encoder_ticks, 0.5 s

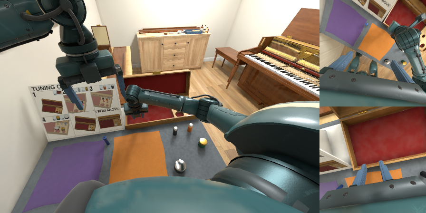R joints 53 27 -62 87 42 -90 -112, 542 -155 95, 27 -9 -96, -31 -95 0, 36. L joints 104 9 -82 87 -76 101 -99, 416 -28 371, 0 0 -100, 0 -100 0, 110. Torso joints 482. Base. Camera 101 -41 594, 62 -36 -69, -50 -87 0
2649,2357,1344,3043,2523,1022,768,36,3236,2151,1120,3042,1182,3198,918,110,482,0,0,2048

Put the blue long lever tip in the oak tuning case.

2676,2158,1291,2949,2469,979,869,36,3236,2151,1120,3042,1182,3198,918,110,482,0,0,2048
